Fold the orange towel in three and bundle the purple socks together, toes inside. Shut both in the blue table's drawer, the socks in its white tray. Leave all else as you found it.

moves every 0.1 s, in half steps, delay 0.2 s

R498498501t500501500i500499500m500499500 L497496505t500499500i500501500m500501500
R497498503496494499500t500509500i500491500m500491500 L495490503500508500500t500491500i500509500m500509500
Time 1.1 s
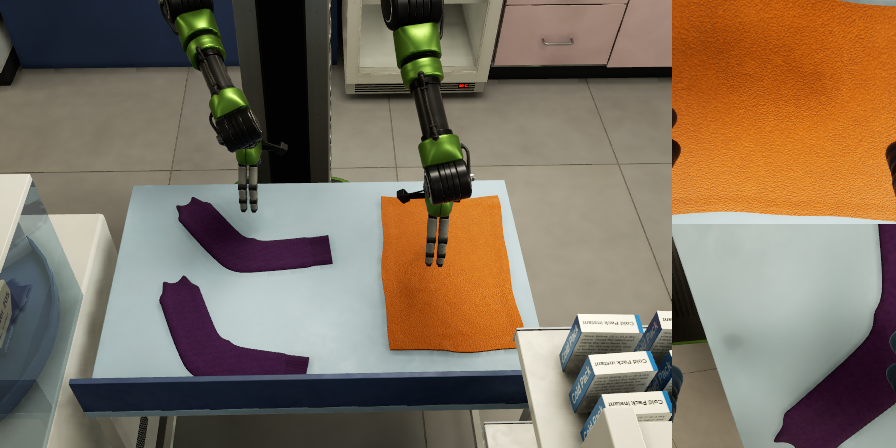C550 R452808538500600500495500400126t500425646i512574647m488574647e419725596 L551801496500600500505500600126t500575645i512426647m488426647e534695547

R497494503490484498500t500512500i500488500m500488500 L489478504500518500500t500488500i500512500m500512500
R495494505485474494500t500511500i500489500m500489500 L484466506500528500500t500489500i500511500m500511500
R495492505481470493500t500510499i500490499m500490499 L479462509498532500500t500489500i500511500m500511500
R493492504481470493500t500511500i500489500m500489500 L480460507498534500500t500489500i500511500m500511500
R490488506479460495500t500511500i500489500m500489500 L475458508494544499500t500489500i500511500m500511500
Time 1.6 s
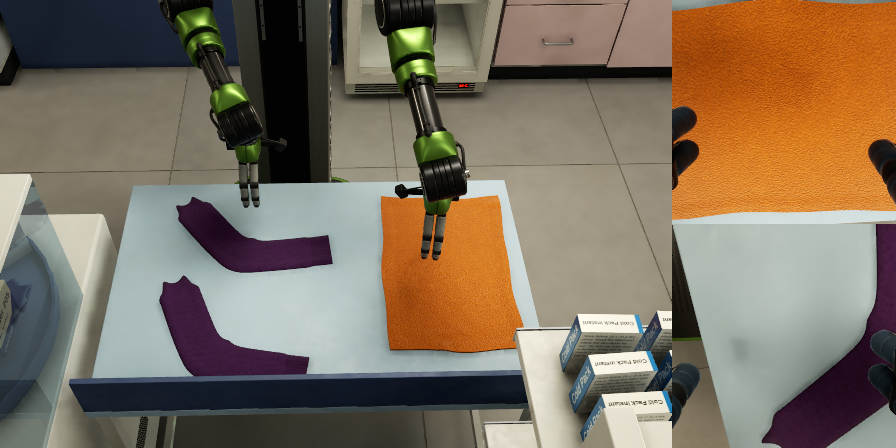C550 R452807538503600492509491401099t500441646i512557647m488557647e417727600 L549797496499600500521500598100t500559646i512442647m488442647e530705556

R485482505478444497500t500512500i500488500m500488500 L470452513488560497500t500489500i500511500m500511500
R476474507477428501500t500511500i500489500m500489500 L466450523489572495500t500489500i500511500m500511500
R465466510478416505500t500511500i500489500m500489500 L463452536495578497500t500489500i500511500m500511500
R456458514481410510500t500511500i500489500m500489500 L460456546505578497500t500489500i500511500m500511500
R450452513488406516500t500505499i500496499m500496499 L459462552509578498500t500498500i500502500m500502500
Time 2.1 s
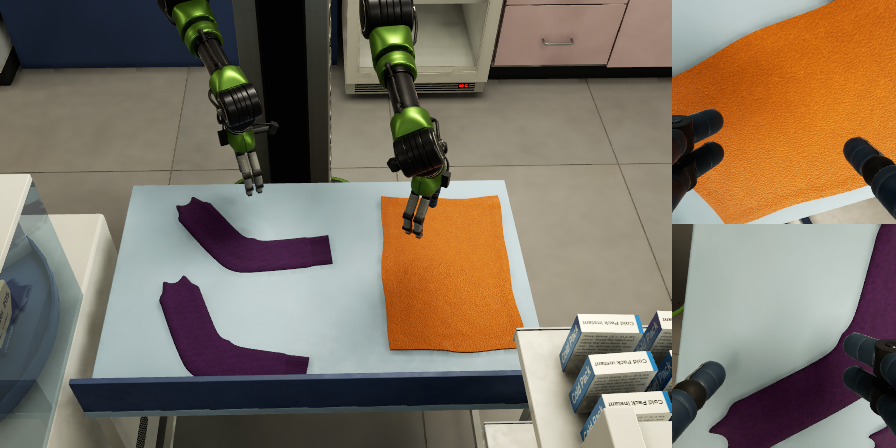C550 R448802539511597479553477419065t500458646i512541647m488541647e413729611 L543787499499600495563505578066t500542646i512459647m488459647e523718573

R448450512497408522500t500501500i500499500m500499500 L457464551509578498500t500489498i500509499m500509499
R450448511504410526500t500504500i500497500m500497500 L459468552507580498500t500499500i500501500m500501500
R451448509510416527500t500514498i500489499m500489499 L461468552502582499500t500489498i500509499m500509499
R450448511516422527500t500502500i500499500m500499500 L460468554500584498500t500501500i500501500m500501500
R450448511519428523500t500498500i500501500m500501500 L460466556500584500500t500501500
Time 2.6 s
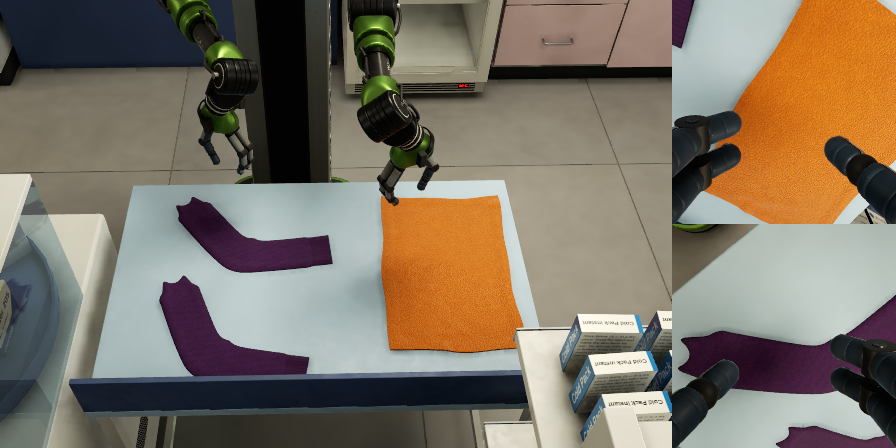C550 R438792541509598485593486465050t500467645i512534646m488534646e409730619 L535780509499600500594501535051t500534645i512466647m488466647e517726590

R450448513518430519500i500503501m500503501 L460466556500584498500
R448450512515430514500 L460466556500584500500
R448450512508424508500 L460466554500584500500
R448450512503420505500 L460466554500584500500
R448448512500418502500 L458466554500584500500
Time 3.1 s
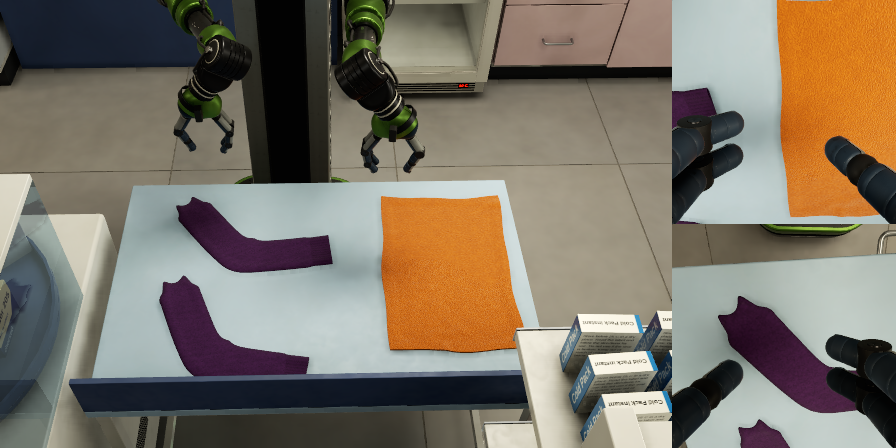C550 R426780543501600500597499523052t500465645i512534647m488534647e407730624 L526773522499600500594501467051t500535645i512467646m488467646e516730611

R448448512500416502500 L460466554498582500500
R448448512500416502500 L460468554498582500500
R448450512500416500500 L460468554500584500500
R448448512498416500500 L460468554500584502500
R448448512498416500500 L460466554500584502500
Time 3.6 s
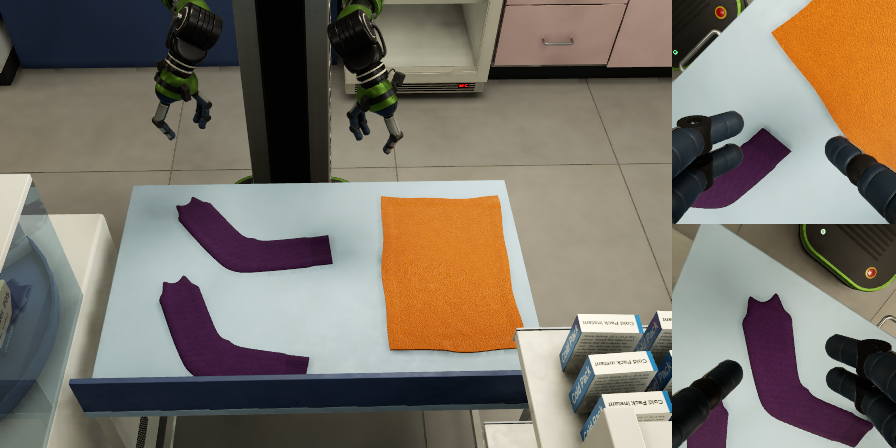C550 R416771546500600501570499571052t500465645i512534647m488534647e402729638 L518767532500600500562500422051t500535645i512467646m488467646e518730629

R448448512498416501500 L460466554500584502500
R454454512498426501500 L466470547500572500500
R470470507498452501500 L478482530500548500500
L490492514
hold
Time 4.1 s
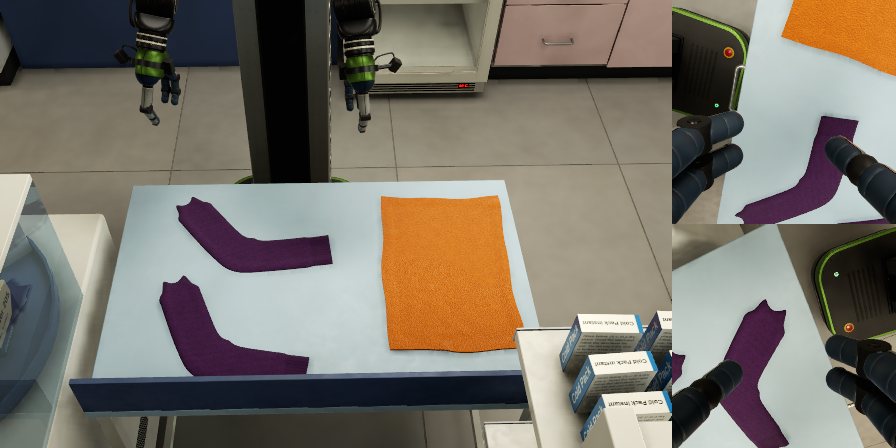C550 R406761548500600500522500598052t500465645i512534647m488534647e405727648 L511760543500600500512500401051t500535645i512467646m488467646e520727642

hold
hold
hold
R500498502
hold
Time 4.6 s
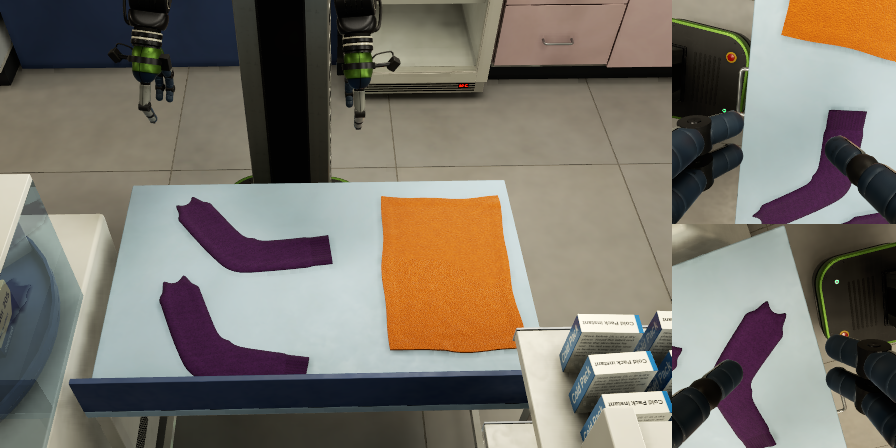C550 R406760548500600500519500598052t500465645i512534647m488534647e406727648 L510760543500600500509500400051t500535645i512467646m488467646e520727643

L501498504
hold
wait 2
B500501500
B499507501
L500500502 B499515501
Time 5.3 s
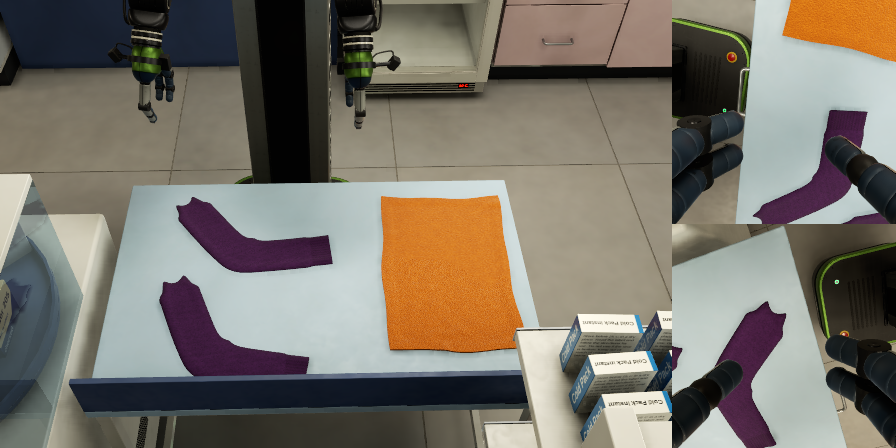C550 R406760548500600500519500598052t500465645i512534647m488534647e406727648 L510760543500600500509500400051t500535645i512467646m488467646e520727643

B498525502
B497533503
B496542503
B495548504
B494554504
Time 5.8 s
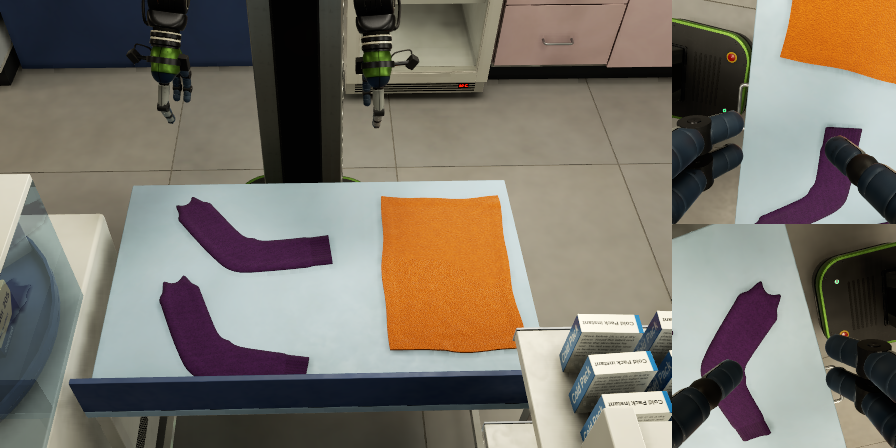C550 R420760548500600500518500598052t500465645i512534647m488534647e420727648 L525760544500600500510500400051t500535645i512467646m488467646e535727644

B494558505
B494562505
B494564505
B494565505
B494564506
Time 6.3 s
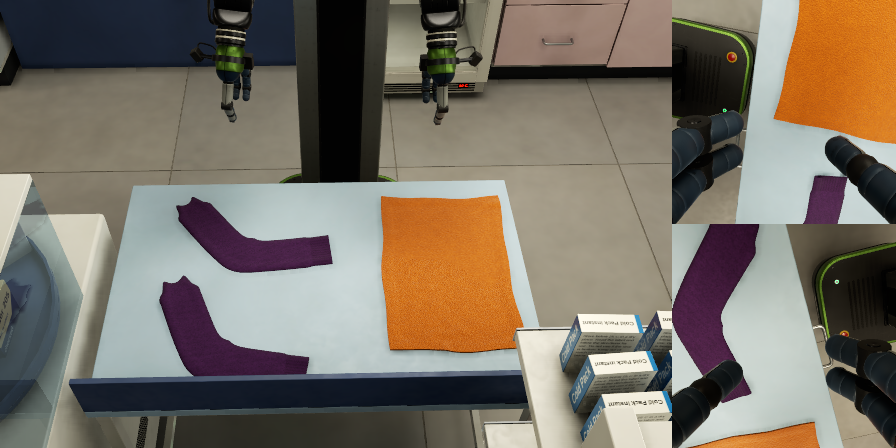C550 R454760549500600500516500599052t500465645i512534647m488534647e452727649 L559760547500600500511500401051t500535645i512467646m488467646e567727647

B494563506
B494560505
B495555504
B496549504
B496542504
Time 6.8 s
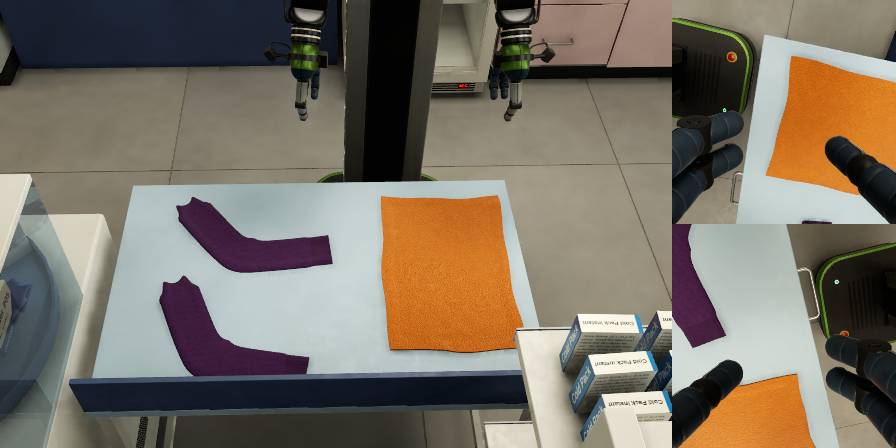C550 R490760550499600500515500599052t500465645i512534647m488534647e485727651 L595760551500600500513500401051t500535645i512467646m488467646e600727651

B496535503
B497526502
B499518501
B500509501
hold
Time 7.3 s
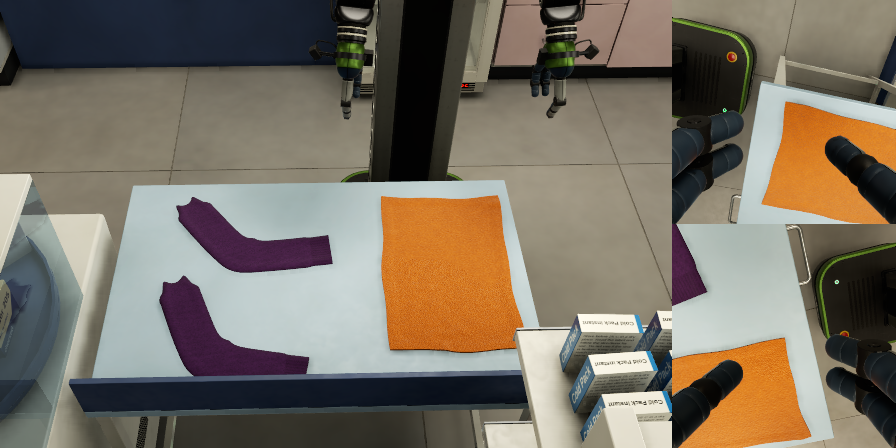C550 R509760552499600500514500599052t500465645i512534647m488534647e502727652 L614760553500600500514500401051t500535645i512467646m488467646e617727653

hold
hold
hold
hold
hold
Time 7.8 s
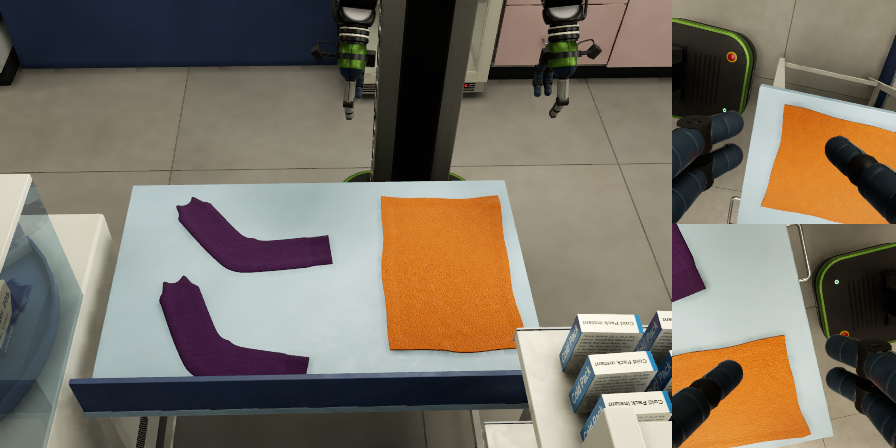C550 R508760551500600500514500599052t500465645i512534647m488534647e503727651 L613760553500600500514500401051t500535645i512467646m488467646e618727653

hold
hold
hold
hold
R499504502 L499502502
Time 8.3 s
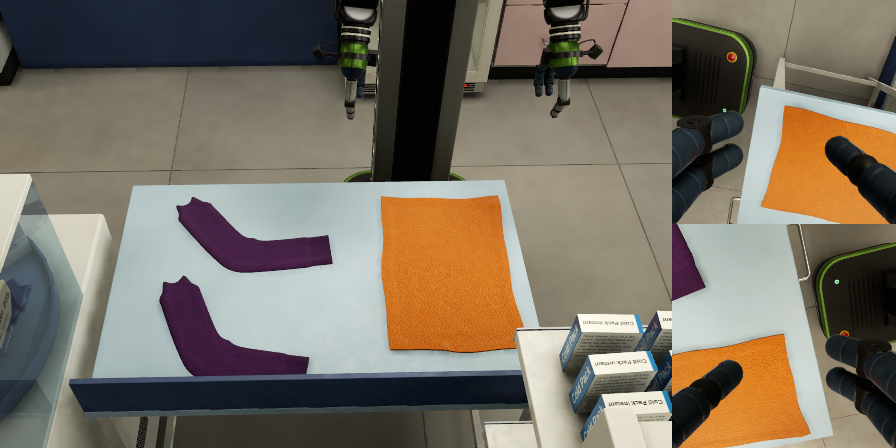C550 R508760551500600500513500599052t500465645i512534647m488534647e503727651 L613760553500600500514500401051t500535645i512467646m488467646e618727653

R501512502e500514500 L501512502e500514500
R501526502e500528500 L501526502e500528500
R499540502e500544500 L499540502e500544500
R500552500e500550500 L499552502e500550500
R500562500e499552502 L500564500e501552502
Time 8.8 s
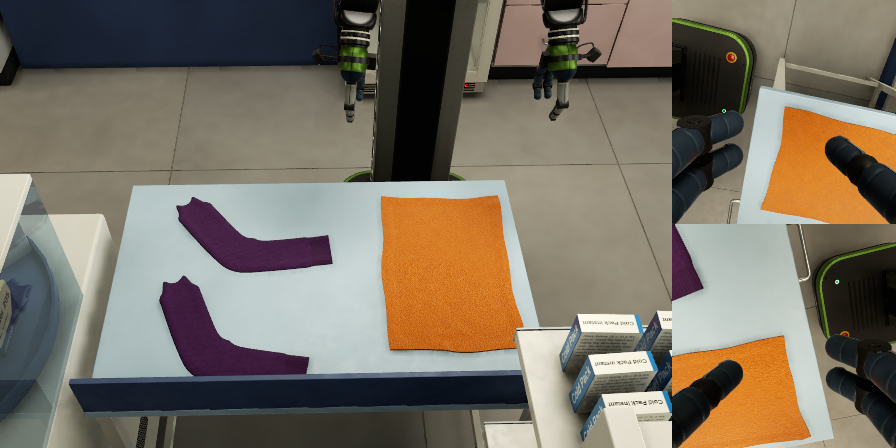C550 R508764551500600500513500599052t500465645i512534647m488534647e503731652 L613764553500600500514500401051t500535645i512467646m488467646e618731653

R499560502e499552502 L500562500e499552502
R499556502e499552502 L499556502e499552502
R499552502e500552500 L499550502e500552500
R499552502e500552500 L499552502e500552500
R499552502e500552500 L499552502e500552500
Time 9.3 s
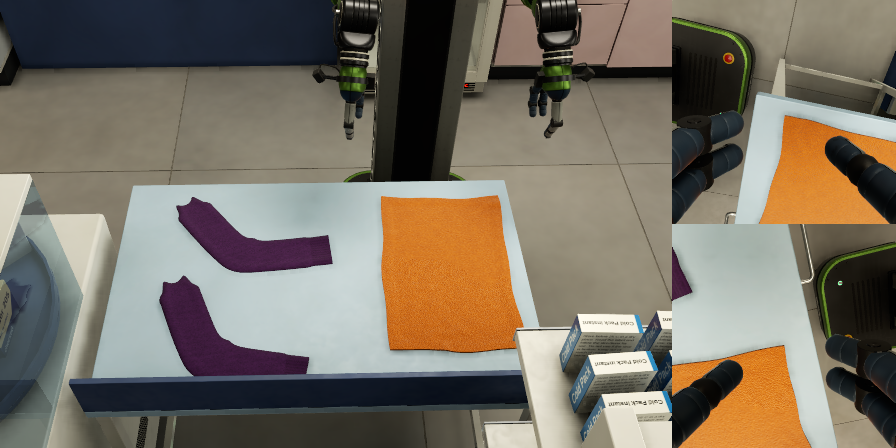C550 R508777551500600500513500599052t500465645i512534647m488534647e503742652 L613777553500600500514500401051t500535645i512467646m488467646e618742653

R499552502e500552500 L499554502e500552500
R499552502e500552500 L499552502e500552500
R499550502e500552500 L502550501e500552500
R501552502e500552500 L502550501e500552500
R502550501e500552500 L500548500e500552500
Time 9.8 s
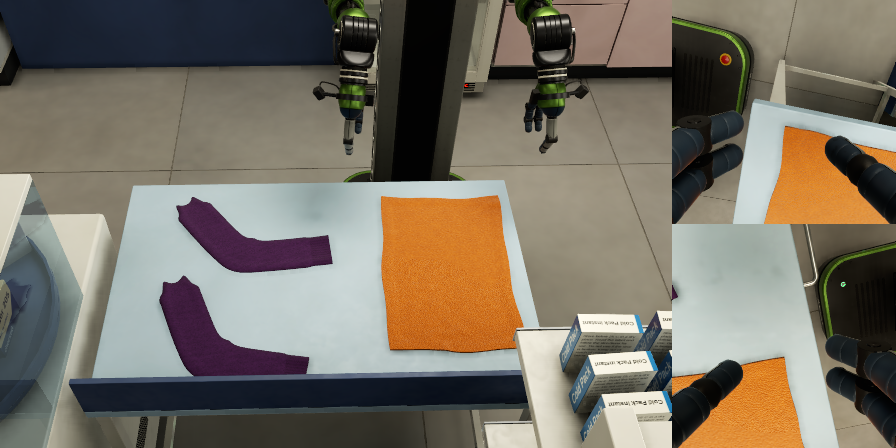C550 R508788551500600500513500599052t500465645i512534647m488534647e503753652 L613788553500600500514500401051t500535645i512467646m488467646e618753653

R502550501e500552500 L499550502e500552500
R500550500e501552498 L499550502e500552500
R499550502e500552500 L499550502e500552500
R499546502e501552498 L499548502e500552500
R499538502e501552496 L499540502e499552496
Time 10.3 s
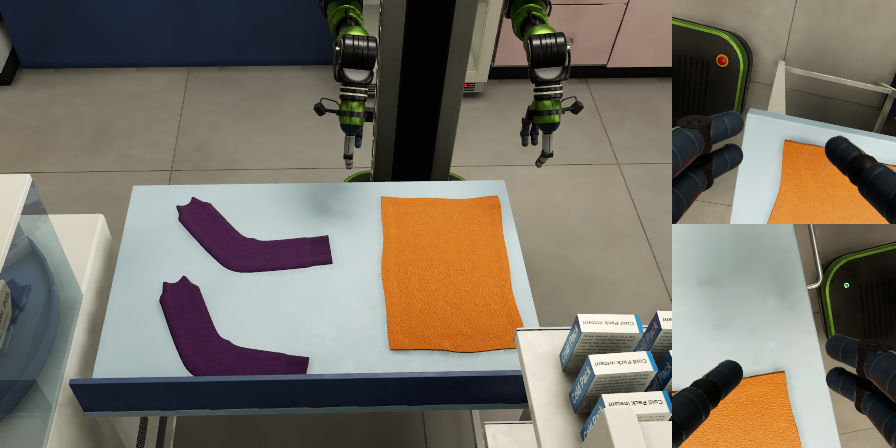C550 R508800551500600500513500599052t500465645i512534647m488534647e503764652 L613799553500600500514500401051t500535645i512467646m488467646e618764653

R499526502e501542496 L499526502e499542496
hold
hold
hold
R536520490500494500500 L468520488500506500500
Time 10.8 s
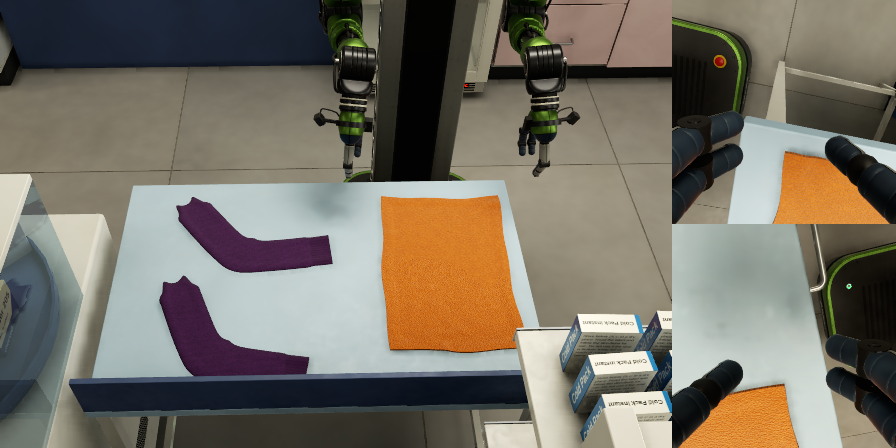C550 R508805551500600500513500599052t500465645i512534647m488534647e503772651 L613804553500600500514500401051t500535645i512467646m488467646e618772653

R573536480500490500500 L436538477500512500500
R598550471500486500500 L412552465500518500500
R601556470500486500500 L408556464498518499500
R596560472499486498500 L414562468499516502500
R584560477499488498500 L425562473499514502500
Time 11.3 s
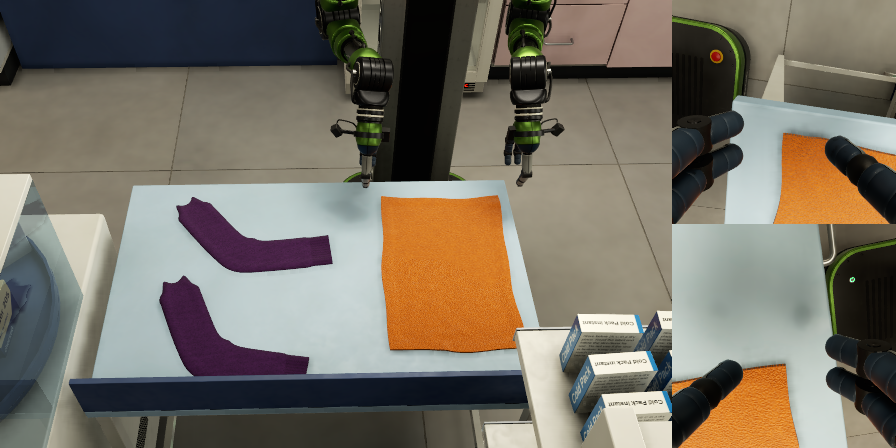C550 R522812547499600501507499600052t500465645i512534647m488534647e500773645 L601812548501600500506500400051t500535645i512467646m488467646e621773647

R556542488 L451544483499510502500
R529522494 L475522494
hold
R501500502
R499500502500498500500
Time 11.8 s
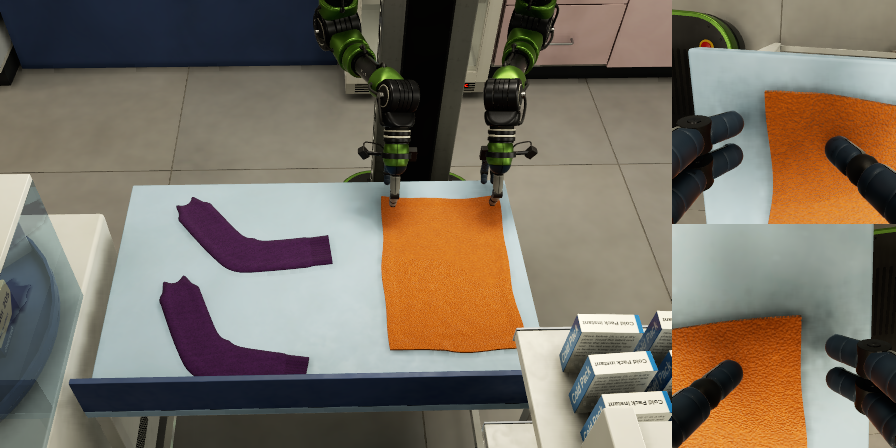C550 R533820543500600500501500600052t500465645i512534647m488534647e500774640 L590820544500600500499500400051t500535645i512467646m488467646e621774642

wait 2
R499498502
hold
R499500502t500504500i500495499m500495499 L499502502t500496500i500504500m500504500
R499514502t500505500 L499516502t500495500i500505500m500505500
R499528504i500495500m500495500 L498530499
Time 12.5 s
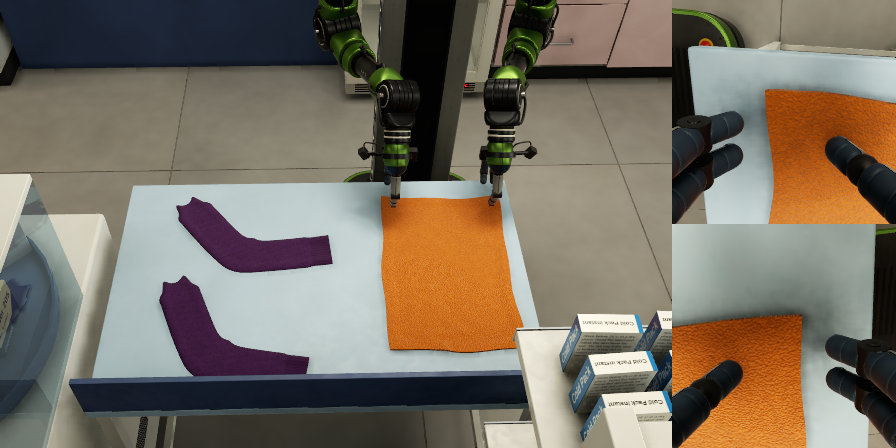C550 R533820543500600500501500600052t500465645i512534647m488534647e500774640 L590820545500600500499500400051t500535645i512467646m488467646e621774642

R499536504t500505500i500495500m500495500 L498536499498500499500t500496500i500505500m500505500
R499532502498500499500t500505500i500495500m500495500 L499534502t500495500i500505500m500505500
R499522502t500505500i500495500m500495500 L499522502i500505500m500505500
R501512502t500505500i500495500m500495500 L499514502t500496500i500505500m500505500
Rt500505500i500495500m500495500 Lt500496500i500505500m500505500
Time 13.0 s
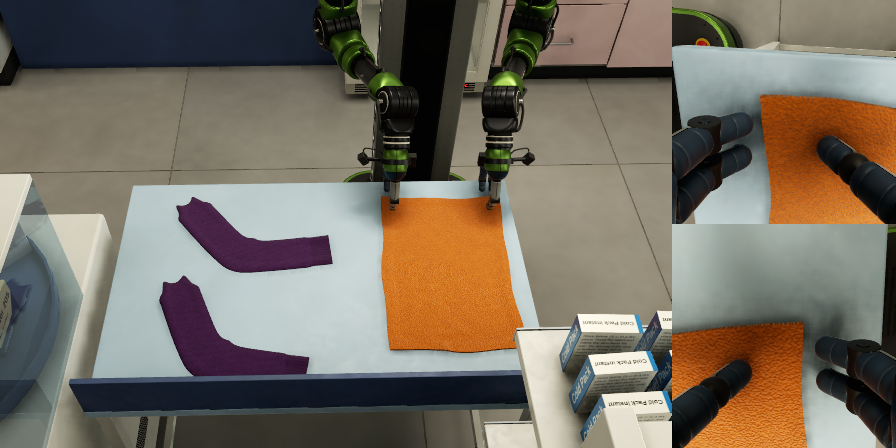C550 R533826543500600500501500600037t500473645i512526646m488526646e500774641 L590826544500600500499500400036t500528645i512474646m488474646e621774643

Ri500495500m500495500 Lt500496500i500505500m500505500
R499506504t500504500i500495500m500495500 L501506504t500496500i500505500m500505500
Rt500504500i500495500m500495500 Lt500496500i500505500m500505500
Rt500504500i500495500m500495500 Li500505500m500505500
Rt500504500i500495500m500495500 Lt500501500i500505500m500505500
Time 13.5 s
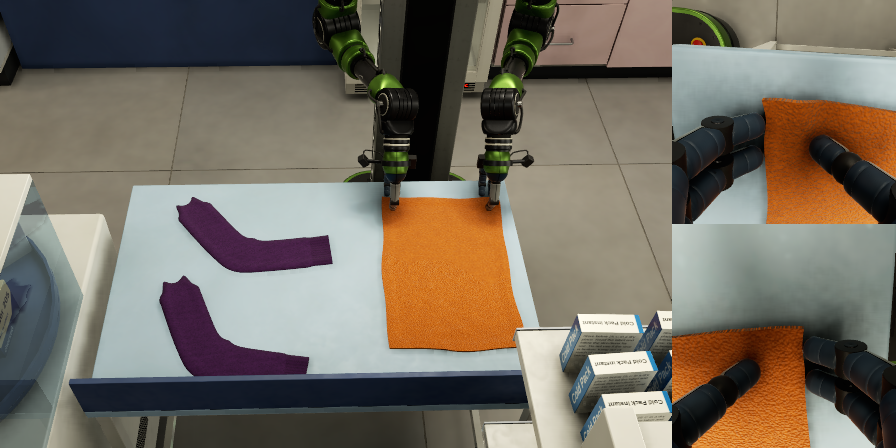C550 R533826543500600499501501600025t500477645i512519647m488519647e499774641 L590827544500600498499498400026t500524645i512481646m488481646e621774643

Rt500504500i500495500m500495500 Li500505500m500505500
Rt500504500i500495500m500495500 Li500505500m500505500
Rt500504500i500495500m500495500 Li500505500m500505500
Rt500504500i500495500m500495500 Lt500502501i500505500m500505500
Rt500504500i500495500m500495500 Li500505500m500505500
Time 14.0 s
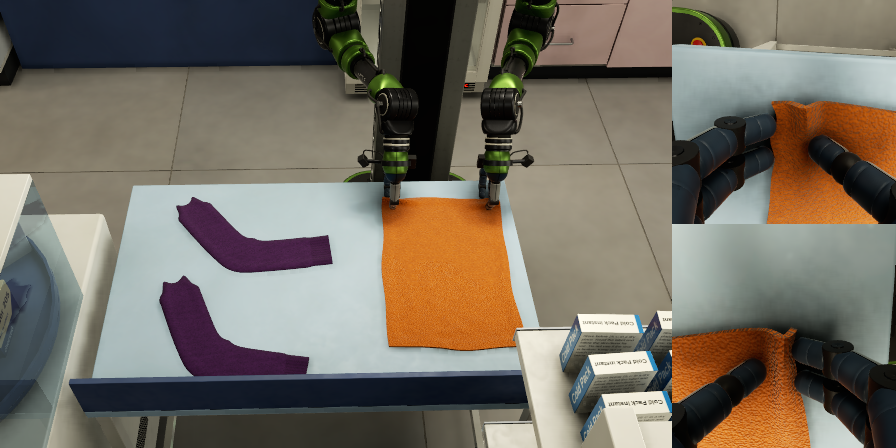C550 R533826543500600499501501600014t500481645i512512647m488512647e499774641 L590827544500600498499498400019t500524645i512488647m488488647e621774643

Rt500499500i500495500m500495500 Li500506500m500505500
Ri500495500m500495500 Li500506500m500506500
Ri500494500m500494500 Li500506500m500506500
Ri500494500m500494500 Li500506499m500506499
Rt500504499i500496498m500496498 Lt500491498i500508496m500508496
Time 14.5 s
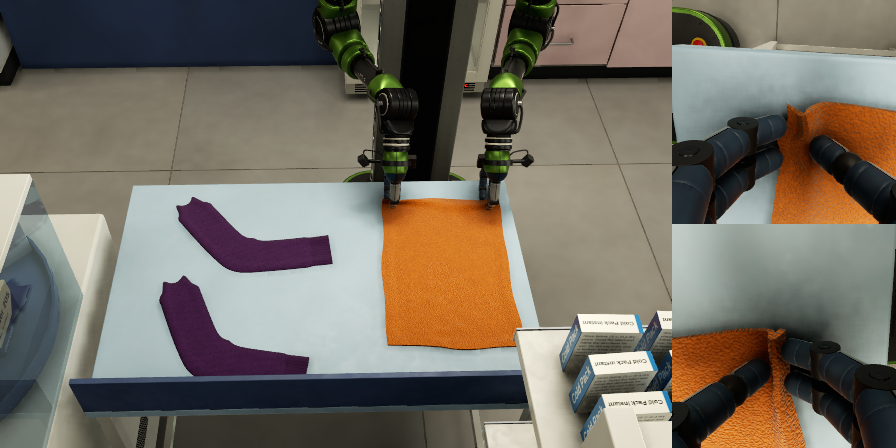C550 R533826544500600499501501600006t500482645i512505647m488505647e499774641 L590827544500600499499499400012t500525645i512495647m488495647e621774643

Rt500515494i500488493m500489493 Lt500480493i500515492m500515492
Rt500525489i500482489m500482489 Lt500472488i500519488m500519488
Rt500525488i500481489m500481489 Lt500478490i500516491m500516491
hold
hold
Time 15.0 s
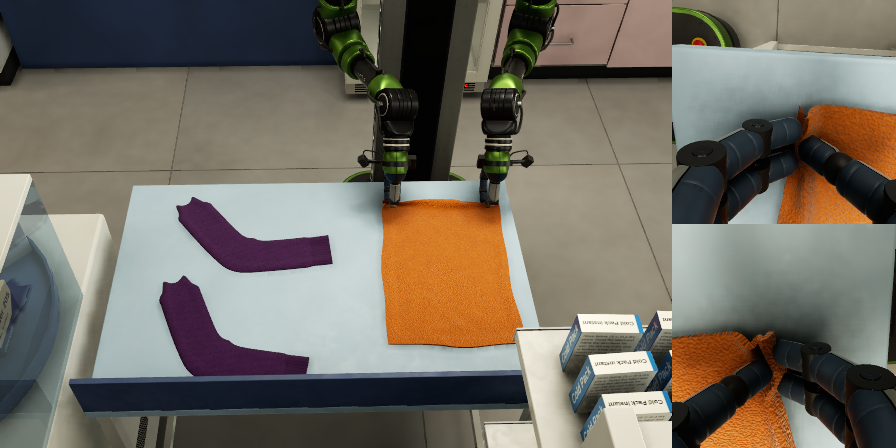C550 R533827543500600499501501600000t500485643i512501645m488502646e499774641 L590827544500600499499499400000t500517642i512502644m488503644e621774643

R501494519498502501500 L500492521498500499500
R502484536496502501500 L499482537496500499500i500516491
R502478557492500500500 L497476558492500500500
R501472567490500499500 L496472568492500500500
R501466567494500500500 L499466566t500480491
R498454554502500501500 L498454554502500501500
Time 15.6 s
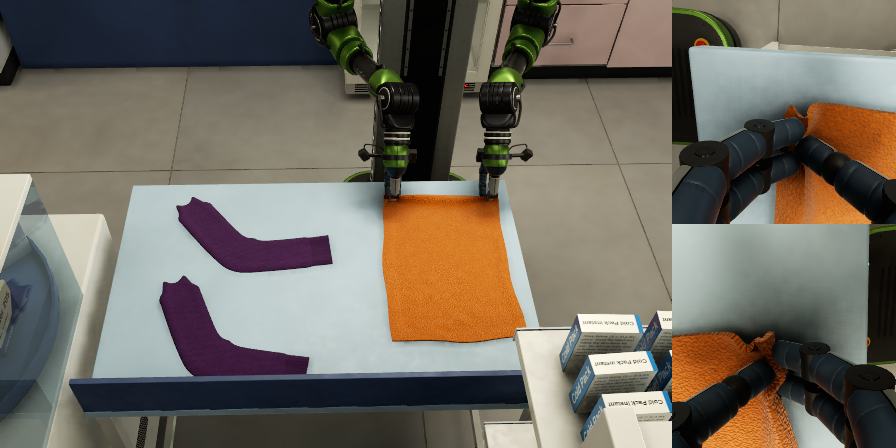C550 R534824551500600495501505600000t500486643i512500645m488501645e494772648 L590824552500600495499495400000t500516642i512504644m488504644e626772651

R500436521513500500500 L500436521513500500500
R500422485523500501500 L500422485523500501500
R501418448531500501500 L501418448531500501500
R500424423535498502500 L500424423534500500500
R500440402535498500500 L502440402535500500500
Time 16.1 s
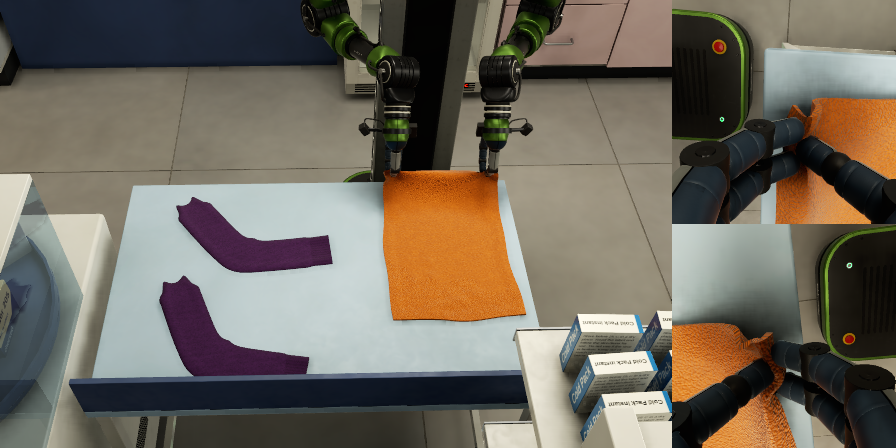C550 R534812556500600502502498600000t500486643i512500645m488501645e497773645 L590812557500600502499502400000t500516643i512504644m488504644e624773647

R501458392535500500500 L502458390535500500500t500480491
R501482385535500500500 L501482385535500500500
R501504385533500502500 L501504385534500500500
R501528392533500502500 L501528392533500502500
R500546404531500501500 L502548402531500501500
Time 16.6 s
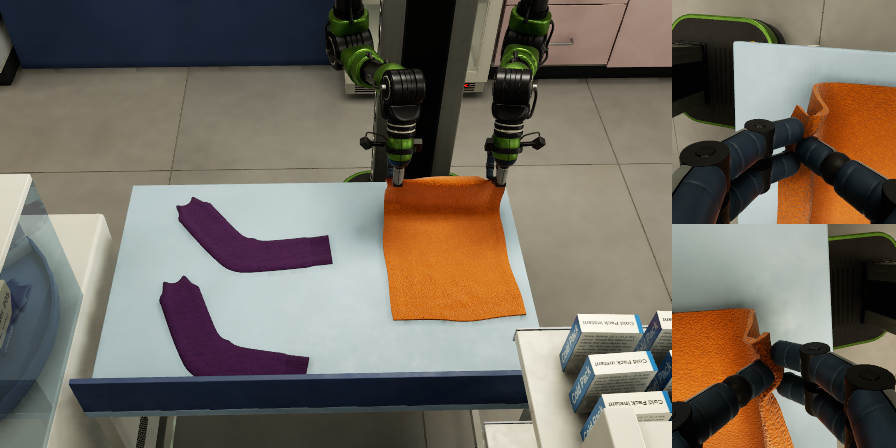C550 R534803534500596528501472596000t500486643i512501645m488501646e510773610 L589803535500596528500528404000t500516642i512503644m488504644e611773611

R501562421529500500500 L503562421529500500500
R500570437527500500500 L502572438527500500500i500516490m500515491
R501576456525500499500 L501576456525500501500
R500574473521500500500 L500574471521500500500
R500554487515500500500 L500552487515500500500
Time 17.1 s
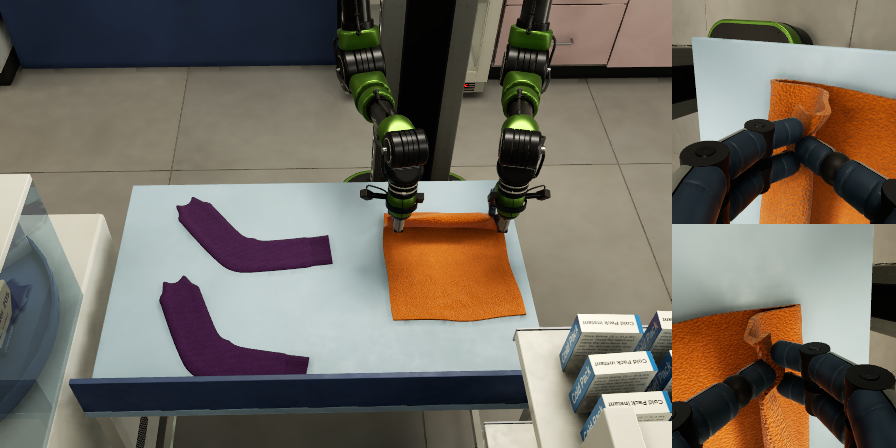C550 R533814516500587550501450587000t500487643i512501645m488502646e515765586 L589814517500587550500550413000t500516642i512503645m488504644e607765587

hold
L499508502
hold
hold
hold
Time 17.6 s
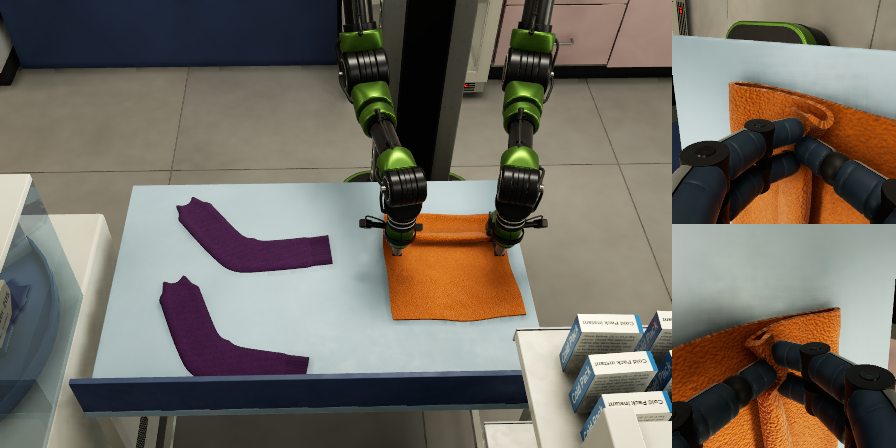C550 R533823514500582558501442582000t500487643i512501645m488502646e515762581 L589823514500582558500558418000t500515642i512503645m488504644e606762582

hold
hold
L501498498
hold
hold
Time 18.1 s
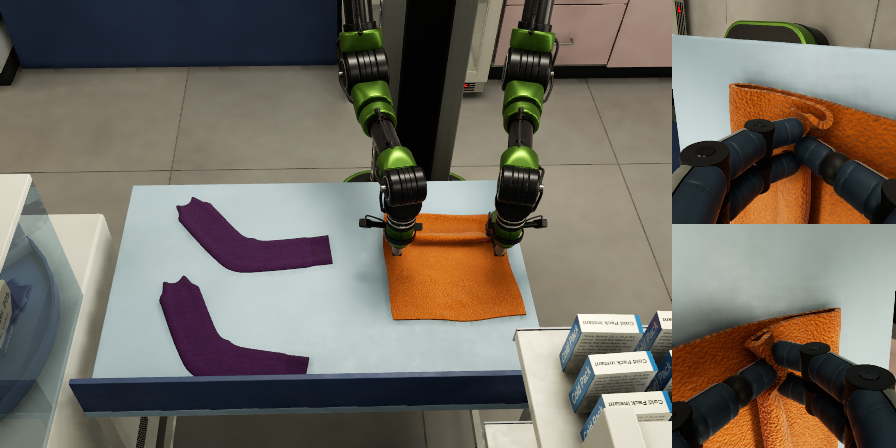C550 R533823514500582557501443582000t500487643i512501645m488502646e515762581 L589823514500582557500557418000t500515642i512503645m488504644e606762582

hold
R501496496i500483490m500482490 L501496496i500515491m500514492
R500492492499500502500t500512494i500494495m500493495 L500492492499500502500t500489496i500504496m500503497
R501488484497500503500t500493501i500516501m500515501 L502488486498498501500t500506501i500481501m500480502
R501488477495498503500t500480502i500531501m500528501 L502488480495498503500t500518503i500470502m500470503
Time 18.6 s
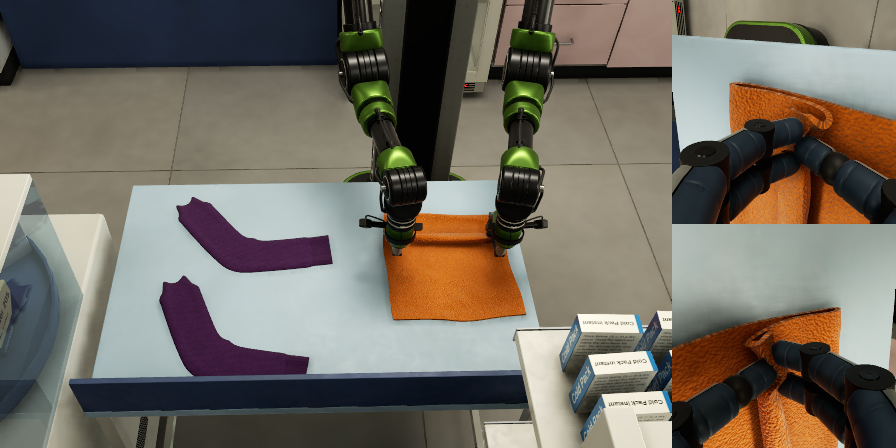C550 R533822512500582557501443582000t500487643i512502645m488503646e515762580 L589822513500582557499557418000t500515642i512501645m488502644e606762581

R502486465491498502500t500476503i500530501m500526501 L502486465491498502500t500522503i500465502m500465502
R502486452485500500500t500483502i500522500m500522500 L502486452485498502500t500515502i500476501m500476501
R501484440479500500500t500493501i500509500m500511500 L502484438479498500500i500488500m500488500
R502484430473500498500t500499500 L502484430473500498500
R503480421465500498500 L503480421465500498500
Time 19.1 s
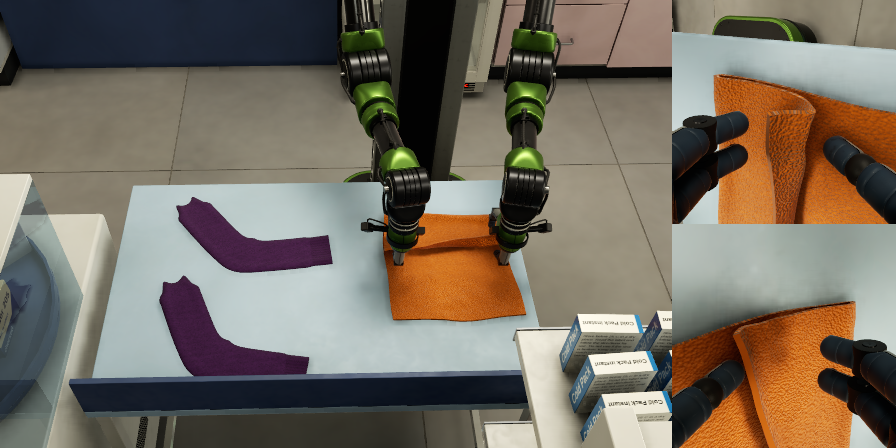C550 R534820503499587549501451587052t500464646i512534646m488533647e516759576 L590820503498587549500549413051t500535645i512466647m488466647e606759577

R504478416459500498500 L504476416459500498500
R504478411456500499500 L503478413457502497500
R504482409456500499500 L504482409457502497500
R507496406459498498500 L505496407459500498500
R508510402463498497500 L508510404461498499500
